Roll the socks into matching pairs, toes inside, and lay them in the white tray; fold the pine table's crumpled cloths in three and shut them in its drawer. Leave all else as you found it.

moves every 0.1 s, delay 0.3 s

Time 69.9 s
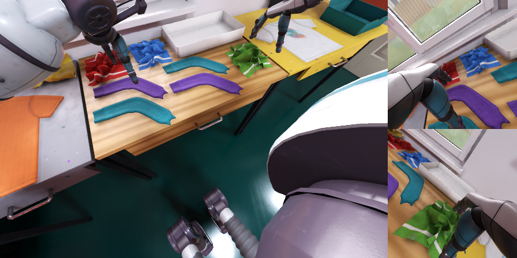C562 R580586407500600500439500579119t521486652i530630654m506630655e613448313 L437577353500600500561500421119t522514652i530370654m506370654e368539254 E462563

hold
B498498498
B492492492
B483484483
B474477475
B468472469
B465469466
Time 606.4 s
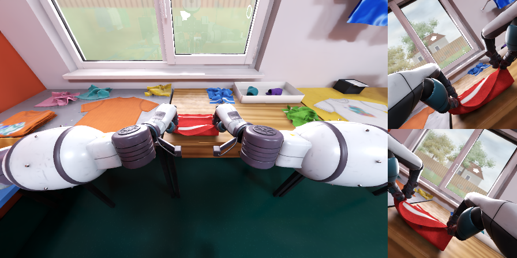C542 R522587357490581557486442580000t521548654i531564655m506562654e645556279 L478586357511581557485558420000t522456654i530437655m505439655e353569284 E500542

R500471509493500499500e497475508 L497474510493500501500
R500469509492500499500e496475508 L497472509492500501500
R500467508492500499500e495475508 L497470508492500501500
R500468507492500499500e494476508 L498471507492500501500
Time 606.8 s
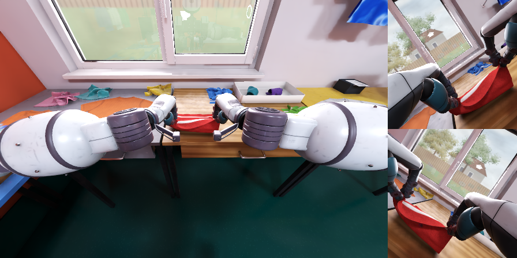C542 R522578360491586551485449585000t521548654i531564655m506562654e644547282 L477578360509586550484551416000t522456654i530437655m505439655e354563287 E500542

R500468505493500499500e494477507 L498469506493500501500
R500469503493500499500e495478506 L499470504493500501500
R500467502494500499500e494479506 L499468502493500501500
R500466501494500499500e495478505 L499467500494500501500
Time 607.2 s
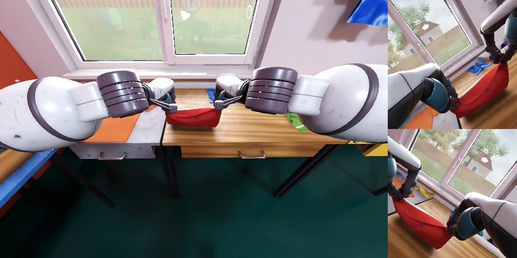C542 R522565362493591541485459590000t521548654i531564655m506562654e642537285 L476566363508591541483541410000t522456654i530437655m505439655e356553291 E500542

R501465499494500499500e493478505 L499465498494500501500
R501464497494500498500e495478504 L499465497494500501500
R501465496494500499500e493478504 L499464497494500501500
R501466495494500499500e495479503 L499466495495499501500
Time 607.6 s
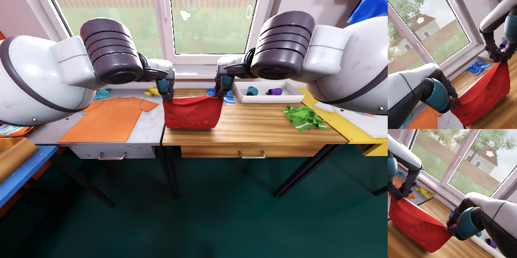C542 R522551362494595532484467593000t521548654i531564655m506562654e640528287 L475553362506595532483532407000t522456654i530437655m505439655e358544295 E500542

R501470494495500499500e495482503 L500469493495500501500
R501472493495500499500 L500472492495500501500
R501478490495500499500 L500478490495500501500
R500485487496500499500 L500485487495500501500
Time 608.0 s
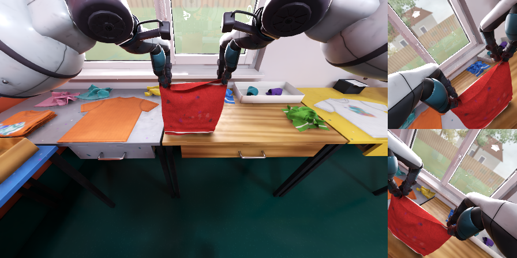C542 R523537360496597524484475596000t521548654i531564655m506562654e638520288 L475539360505597524482525405000t522456654i530437655m505439655e361535299 E500542

R500491486497500499500 L500490487496500501500
R500494487497500499500 L500494488
R500497492 L500498492
L500499497499500500500
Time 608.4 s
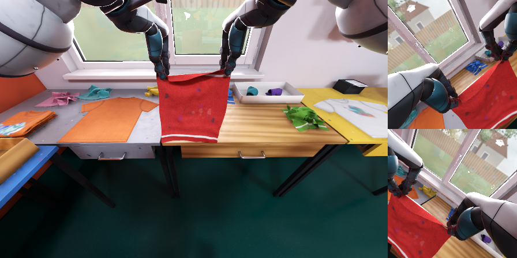C542 R523530355497598519483481597000t521548654i531564655m506562654e637516289 L475532355503598518482518403000t522456654i530437655m505439655e363530300 E500542

hold
hold
hold
hold
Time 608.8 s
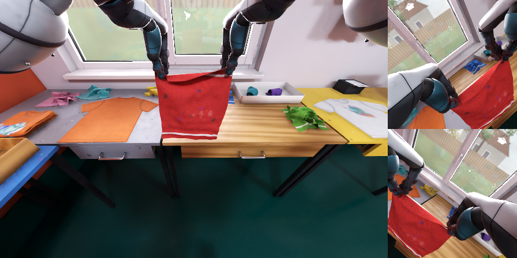C542 R523529353497598517483483597000t521548654i531564655m506562654e636515289 L475531353503599517482517403000t522456654i530437655m505439655e363530300 E500542

hold
hold
hold
hold
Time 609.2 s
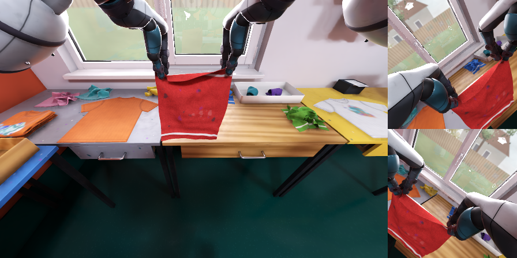C542 R523530353497599517483483597000t521548654i531564655m506562654e636515289 L475531353503599517482517403000t522456654i530437655m505439655e363530300 E500542

hold
hold
R501502498 L500504499
R502504497 L501508497
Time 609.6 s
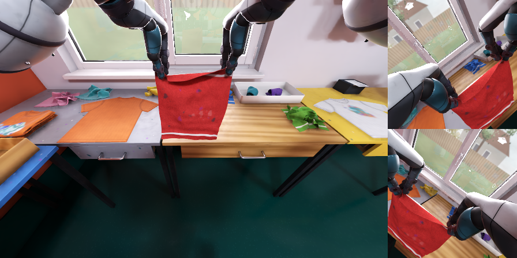C542 R523530353497599517483483597000t521548654i531564655m506562654e636515289 L475531353503599517482517403000t522456654i530437655m505439655e363530300 E500542

R503507496 L502513496e498503498
R503510495e507503494 L503517495
R504514495e507503493 L503520495
R503516496 L502523495
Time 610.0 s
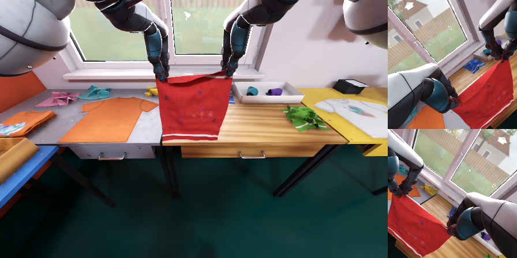C542 R523531352497599517484483597000t521548654i531564655m506562654e637516288 L475534352503599517482517403000t522456654i530437655m505439655e363531300 E500542

R502518497 L501523497
R501520498 L500525498
R501523500 L500525500
R501525501 L500526501e497511496
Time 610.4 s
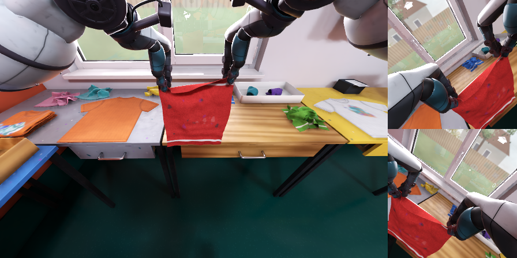C542 R524537350497598517483483597000t521548654i531564655m506562654e640518286 L476543350503599517482517403000t522456654i530437655m505439655e361535299 E500542

R500524501 L500523502e496509496
R500520504 L500519503
R500514511 L500515510
R500510519e497504504 L499510519
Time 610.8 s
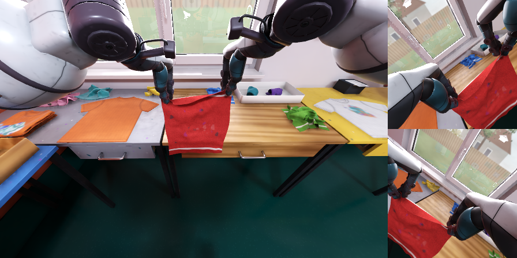C542 R525547350497599517483483597000t521548654i531564655m506562654e641523285 L476553350503599517482517403000t522456654i530437655m505439655e360540297 E500542

R500509524e498503504 L499509523
R501509524 L499510523
R501510522 L499511521
R500512520 L500512520
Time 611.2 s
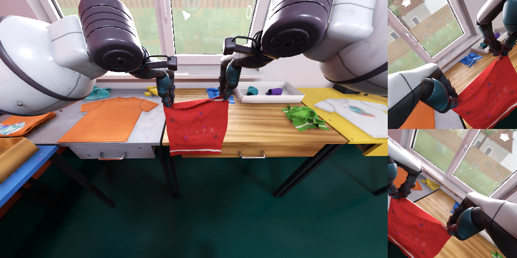C542 R525552356497599517483483597000t521548654i531564655m506562654e640525287 L476558357503599516482517403000t522456654i530437655m505439655e360543298 E500542

R500514520 L499513519
R500514520 L499515519e502505501
R501515519 L499515518
R501514519 L499514517
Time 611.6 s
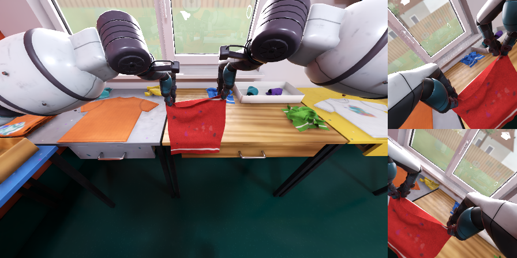C542 R525557365497599517483483597000t521548654i531564655m506562654e638529289 L476563365503599516482517403000t522456654i530437655m505439655e362547299 E500542

R500515518e495505505 L500515516
R500516518500500500500 L500516516
R500516518 L499516517500500500500
R501517518499500500500 L499516517499500501500
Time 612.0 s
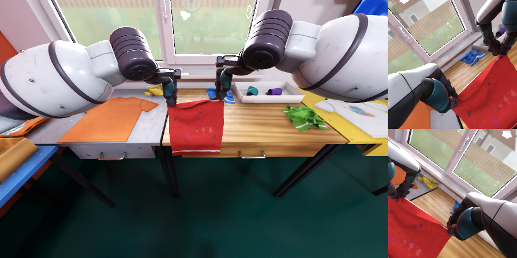C542 R525564373497599517484483597000t521548654i531564655m506562654e636532291 L476570372503599516482517403000t522456654i530437655m505439655e363549299 E500542

R500516518499500500500 L500516516
R501517517499500500500 L500516516499499500500
R500516517499500500500 L499516515499499500500
R500516518499500500500e493504506 L499516516499500500500e504503503
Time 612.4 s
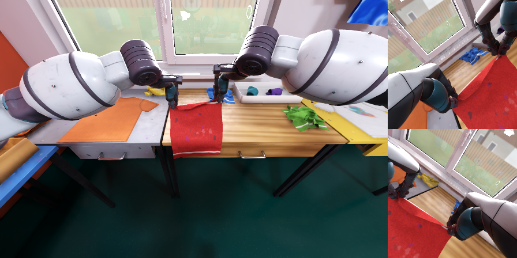C542 R525570381497599515483485597000t521548654i531564655m506562654e634535294 L476576379502599515482515403000t522456654i530437655m505439655e365553301 E500542

R500516518499500499500 L499516516
R501515518 L499515517499500500500
R500515518499500500500 L499515517
R501515519 L500514517499500501500
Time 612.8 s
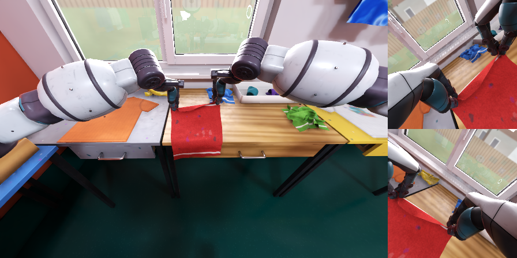C542 R525577388498599513483487598000t521548654i531564655m506562654e631538297 L476583386503599513482514403000t522456654i530437655m505439655e367555302 E500542

R501515519499500500500 L500514517499500501500
R501515519 L499514517499500500500
R500514519499500500500e490503508 L499514517499500500500
R500514519499500499500e490502508 L499513516499500500500
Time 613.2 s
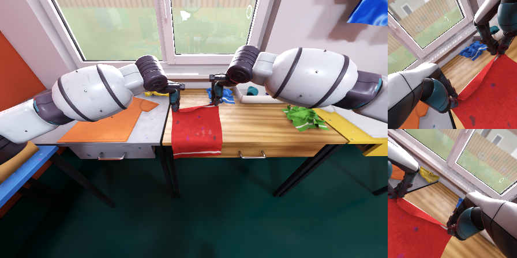C542 R525584396498599511483488598000t521548654i531564655m506562654e628541299 L477589393502599511482511402000t522456654i530437655m506439655e371557304 E500542

R500513518499500499500e491503507 L500512515499500500500
R500512516499500500500e492504506 L499512514
R501509513 L499509512
R501506508 L500505508500500500500
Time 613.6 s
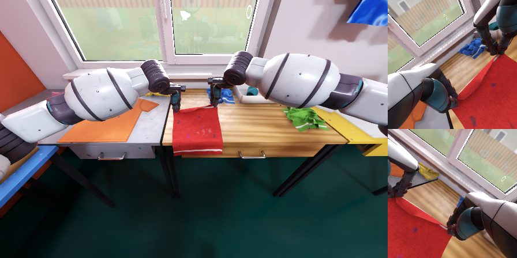C542 R525590404499600509483491598000t521548654i531564655m506562654e624543303 L477595400502600509482509402000t522456654i530437655m506440654e374560306 E500542

R500503504 L500502504
R500500501500500500500
hold
hold
